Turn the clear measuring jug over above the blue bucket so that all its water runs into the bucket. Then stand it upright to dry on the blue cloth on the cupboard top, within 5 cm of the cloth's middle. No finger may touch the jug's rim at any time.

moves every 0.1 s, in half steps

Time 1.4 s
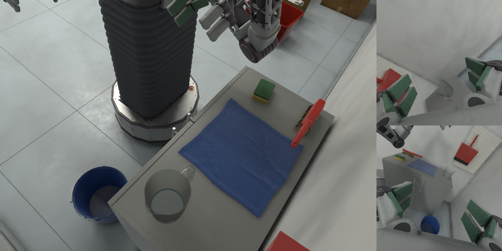C556 R392621440567537436435486425112e345649564 L506577360435545439450534579112e573639431

R500498504 L500496504
L500500502
L502508500500500502495
L506522496500498506500
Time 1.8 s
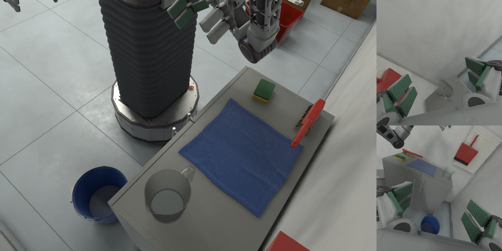C556 R392621440567537436435486425112e345649564 L507579360434545439449534579109e573640432

L510534492498498508489
L516550487498498510500
R500496502 L519566483498496512491
L523580479501494514500
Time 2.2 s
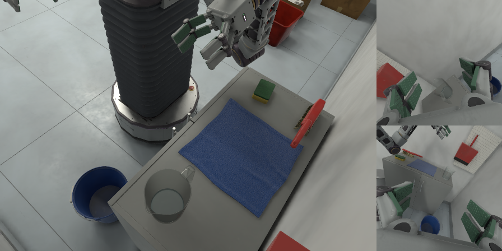C556 R392621440567537436435487425112e345649564 L510592356433538437444530578093e568653440

L525588475501494518491
L525594473499494518500
L525596473499494518493
L527596473499496518500
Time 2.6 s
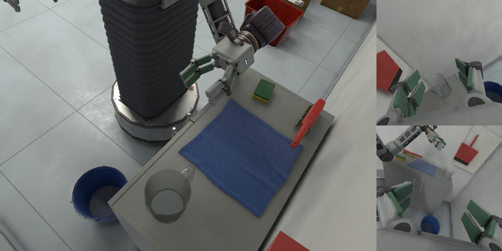C556 R392621440567537436435487425112e345649564 L516614349430528434438522575080e558669455

L527594473499496518494
L527596473501494518500
L527596473501492518497e447532538
L527596473499494518500e447528528
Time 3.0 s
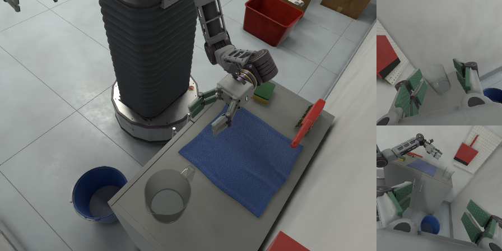C556 R392621440567537436435486425112e345649564 L522636343430518431432513572072e547677465

L527594473499494518497e453520520
L527590473501494518500
L523580477501494516500
L519566481500494512500
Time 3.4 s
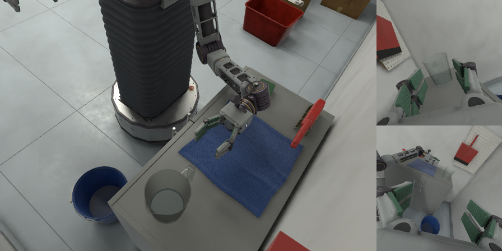C556 R392621440567537436435486425112e345649564 L528656337431509429429504570069e538681469

L515552485500496510500
L512538492500498508500
L508522496500498504497
L504508498
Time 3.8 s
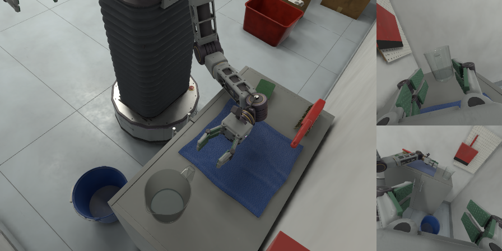C556 R392621440567537436435486425112e345649564 L530664334431505427427500569066e536681468

hold
hold
hold
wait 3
L498494504
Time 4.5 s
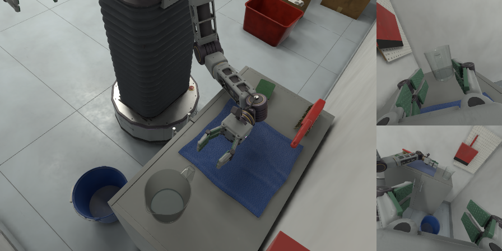C556 R392621440567537436435486425112e345649564 L530664334432506427427500569066e536681468

L498492506
L500494504
hold
hold
hold
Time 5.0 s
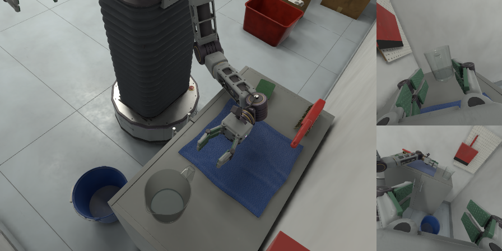C556 R392621440567537436435486425112e345649564 L530664334432506427427500569066e536681469

L492498496498500500497e488502490
L483502487498498500490
L469512471
L456516458500496500492
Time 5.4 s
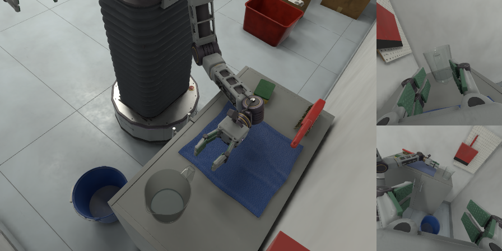C556 R392621440567537436435486425112e345649564 L526666331432505427427500568056e533682466

L450516452
L450516452500496500497e471496465
L458512459e473496469
L467506471e481496477
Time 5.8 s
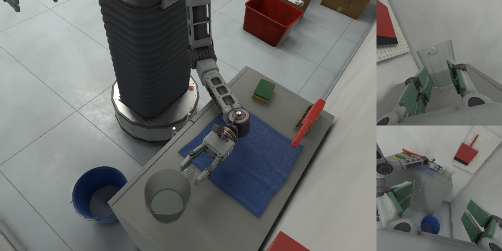C556 R392621439567537436435487425112e345649564 L516670320434505425425500567047e528681459

L481502483500498500500
L490498490
hold
hold
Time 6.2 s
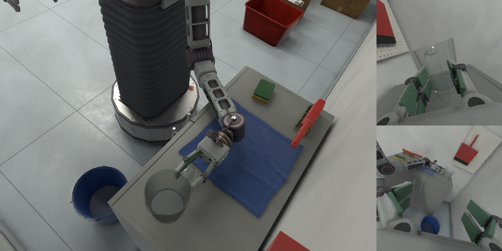C556 R392621440567537436435486425112e345649564 L513671317434505425425500566047e526680457

hold
L500496502500500500460
L500496502500500500460
L500496502500500500460
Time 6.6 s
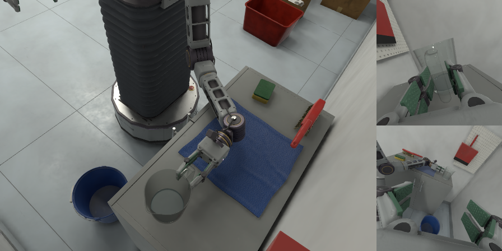C556 R392621440567537436435486425112e345649564 L513671317434505425425500566028e526680457

L500496504500500500472
hold
hold
L500490502
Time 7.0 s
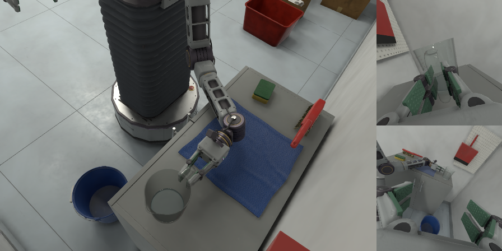C556 R392621440567537436435487425112e345649564 L513671317434505425425500566020e526680457

L500478502
L500468504
L500464504
L498470502
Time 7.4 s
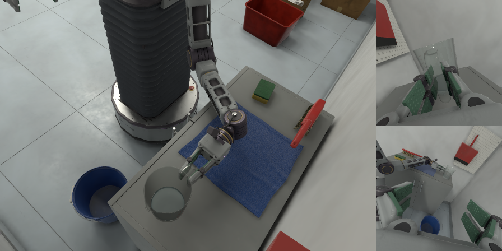C556 R392621440567537436435486425112e345649564 L513666317434506425425500566020e528680457

L498482502
hold
hold
hold
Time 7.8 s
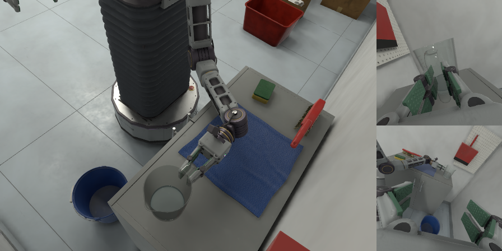C556 R392621440567537436435487425112e345649564 L513665317434506425425500566020e528680456

L494490506
L486486511
L475482519
L461480527498502502500e479508517
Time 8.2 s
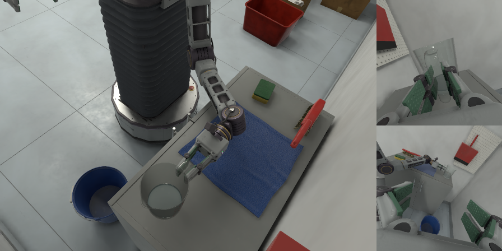C556 R392621440567537436435487425112e345649564 L510663318434506425425500566020e527681458

L445478538498504502500e473510525
L430478545496506502500e473510531
L418482551498508502500e471510537
L412486557498510502500e469510539
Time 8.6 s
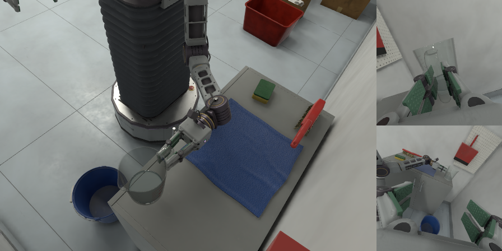C556 R392621440567537436435487425112e345649564 L495660327431505427427500569020e522683466

L408490559498510500500e467510539
L406494559498510500500e467508539
L406494557498512502500e467504537
L406496559498512502500e467502537
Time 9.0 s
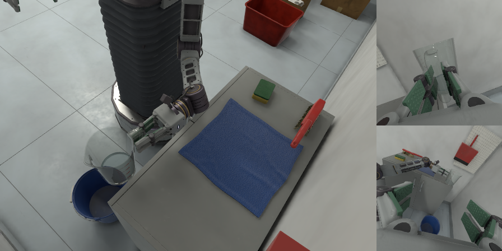C556 R391621440567537436435487425112e345649564 L474659340426505432432500574020e515685475

L406496559498510502500e469502537
L406496557498510502500
L408498557500512502500e503500526
L414502557500512502500e517500523
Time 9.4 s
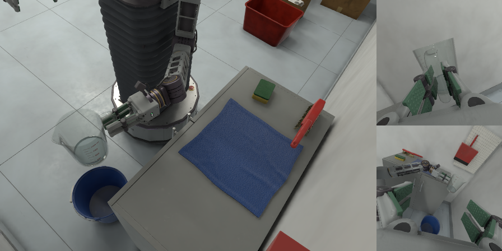C556 R391621440567537436435487425112e345649564 L453659352422505438438500579020e511685484

L424516551498510500500e529500517
L434530544498508502500e521500515
L449550536500506502500
L461566529500504500500
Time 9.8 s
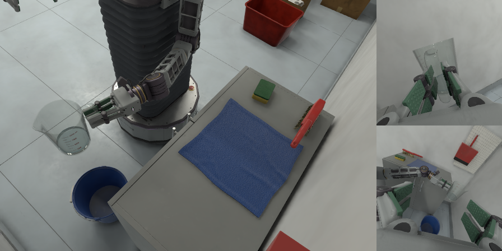C556 R391621440567537436435486425112e345649564 L438667362418505443443500582020e514685489

L473582521500504500500
L483594517e520498505
L489602514504502502500e528498499
L491604516510500500500
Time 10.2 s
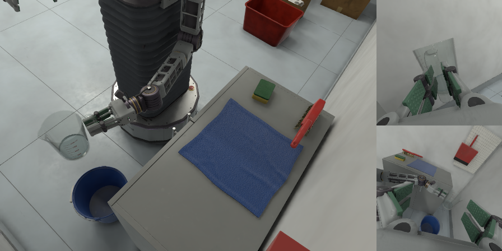C556 R391621440567537436435486425112e345649564 L433687366417505444444499583020e518684491

L491604518516500499500
L487602524520500499500
L487600526526500499500e486500505
L487598528530500499500e486500503
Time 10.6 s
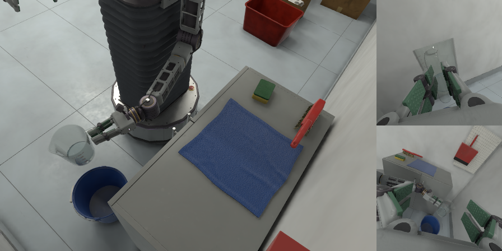C556 R391621440567537436435487425112e345649564 L430711371417515446444486582020e517684493

L487596528534498499500e492502496
L487596530536496499500e511502484
L487596528536494499500e509502480
L489596526536494499500e489502482
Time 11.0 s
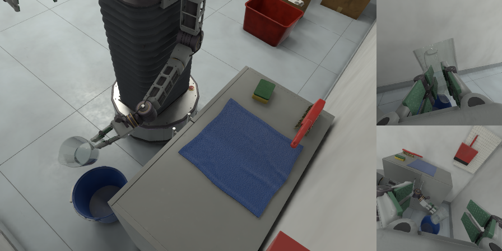C556 R391621440567537436435486425112e345649564 L427734377419530450441466574020e517685491

L487594524536492501500e475502483
L487594520536490501500e469500479
L489592516534490501500e465500473
L491584514534488501500e465500471
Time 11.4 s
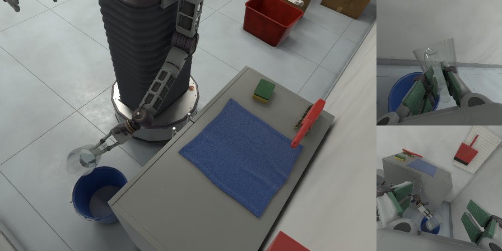C556 R391621440567537436435486425112e345649564 L423756381422543454437447557020e511685486

L492568512534486501500e469498473
L490552510534486503500e479498473
L488532508534484503500e485498479
L488512506532482503500e490500488
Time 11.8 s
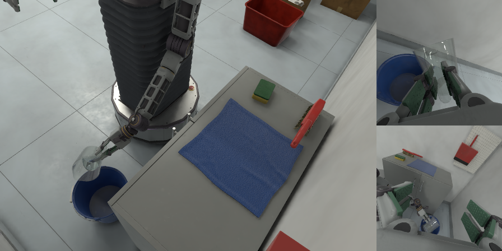C556 R391621440567537436435487425112e345649564 L421769384427554459433434534020e506685481

L488492504530482503500e490498496
L490480502528484505500e496500498
L488474500528482507500e500500496
L488476502530480507500e502502494
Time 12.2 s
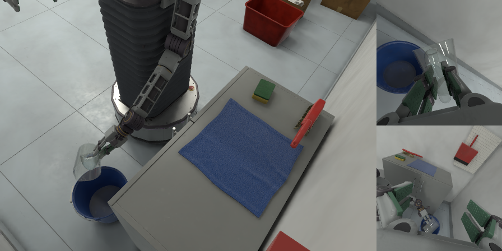C556 R391621440567537436435486425112e345649564 L418767384431562463431428508020e505684481

L486474501528478509500e500500492
L486474499528478511500e494500492
L488474494528478513500e492500490
L490476492527478515500e492500488
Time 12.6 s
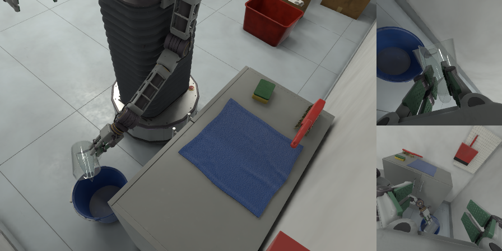C556 R391621440567537436435487425112e345649564 L415762383433565466437425480020e504684480

L492478490526476513500e495500486
L494478490526476513500e495500484
L495478486526478513500e497500482
L497478484526478513500e489498484
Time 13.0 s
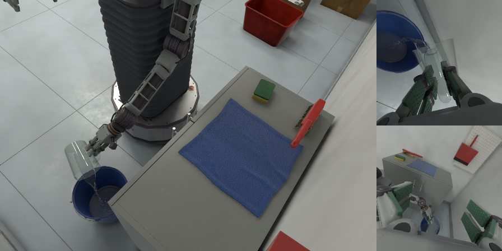C556 R391621440567537436435486425112e345649564 L413759381432566467450426454020e504684478

L499478482526478513500e484498489
L501480482526476513500e495498484
L503482482525476515500e499500482
L507482482525478515500e492498488
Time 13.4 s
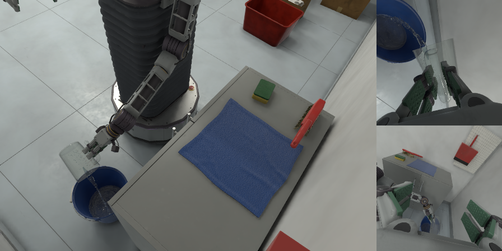C556 R391621440567537436435487425112e345649564 L413755376432566468468434432020e502684476

L509484482525478517500
L511484482525478517500e492498490
L511486486525478517500e507500484
L513486485525478517500e507500486
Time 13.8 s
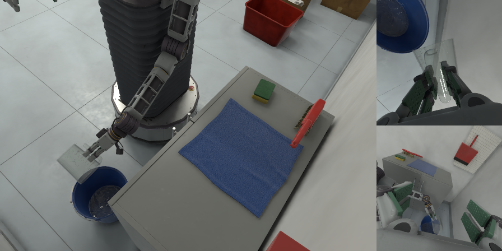C556 R391621440567537436435487425112e345649564 L415752372429563469489446417020e502684474

L515486485525480517500
L515486485525480519500
L518488487525480519500
L520492491525480521500
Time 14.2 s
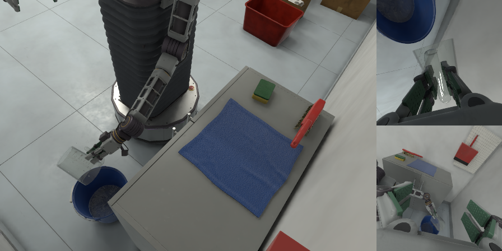C556 R391621440567537436435487425112e345649564 L419750369425559469509463407020e501683474

L522492493525482521500
L522494495523482523500
L520496497521484523500e516502493
L518498501521486521500e520502491
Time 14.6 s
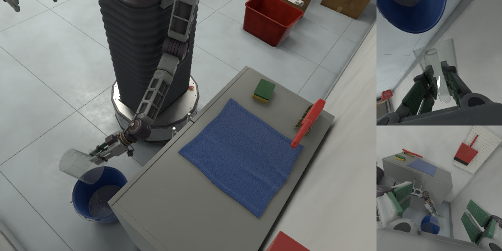C556 R391621440567537436435487425112e345649564 L423750368420551469527484405020e502684474

L516496499517488517500e508502496
L514496499515492513500e498500498
L508498504510494510500e496500498
L504496502506496508500
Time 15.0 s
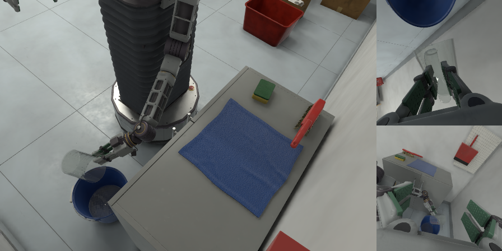C556 R391621440567537436435487425112e345649564 L425750368417546469535498406020e503684474

L504498502
hold
hold
hold
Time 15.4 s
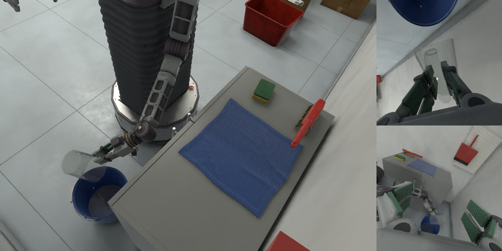C556 R391621440567537436435487425112e345649564 L426750368417546469535500406020e503684474

hold
hold
L502496500
hold
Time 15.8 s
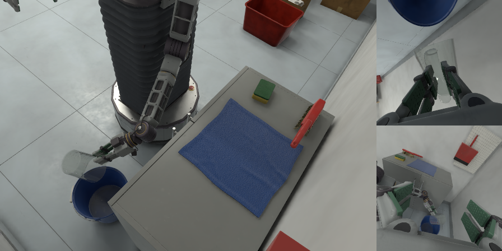C556 R391621440567537436435487425112e345649564 L426750368417546469535500406020e504684474

hold
L500496502496500500500
L500496504492502500500
L500498510488506498500
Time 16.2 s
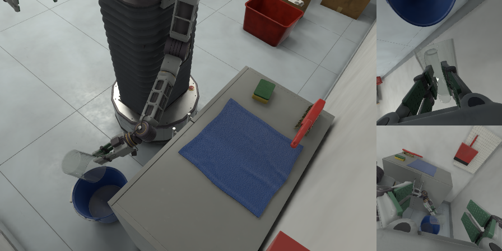C556 R391621440567537436435487425112e345649564 L426750368417545468535497406020e504684474

L501498514482510497500
L501498518474512497500
L499494522470514495500
L499482524468516495500
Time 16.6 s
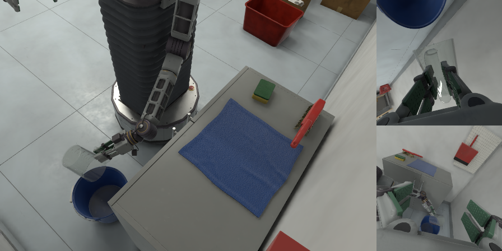C556 R391621440567537436435487425112e345649564 L425750372416543467525479406020e505684477

L501464522466516495500
L501444522466514495500
L501428522466514495500
L501414522466514495500e519500535
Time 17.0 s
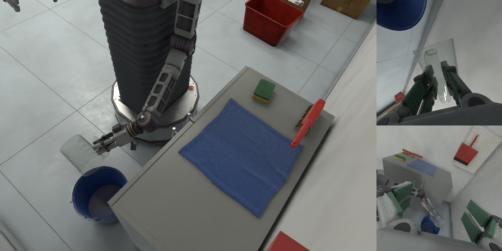C556 R391621440567537436435487425112e345649564 L426739377414539467513453412020e510685485

L501406522466514495500e519500533
L501404520466514495500e523500527
L503406520466514495500e527498519
L503406518466514495500e527498515
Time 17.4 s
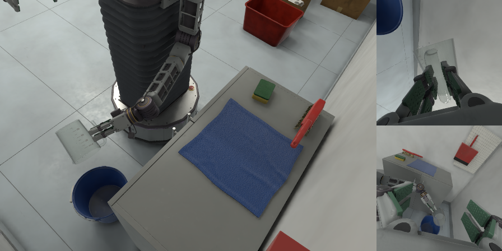C556 R391621440567537436435487425112e345649564 L426719381413535466501432427020e516685492

L505408516464512495500
L505410516464512495500
L505410514466512495500
L504410512466512495500
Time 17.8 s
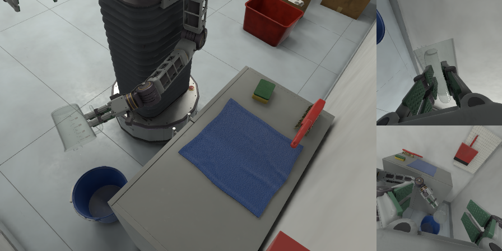C556 R391621440567537436435487425112e345649564 L427699384411531466491415448020e522684494

L506412512464512495500
L506412512464512495500
L506412510466510493500
L506414508466510493500
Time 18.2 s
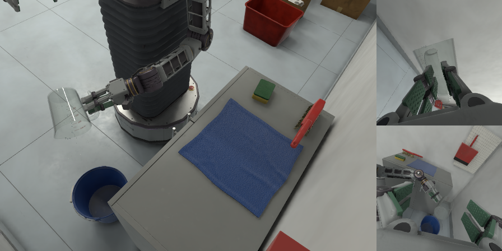C556 R391621440567537436435487425112e345649564 L428680386410527466482405474020e529684492

L506414506464510495500e515500477
L506414504464508495500
L508414502464508495500
L510418500464508493500
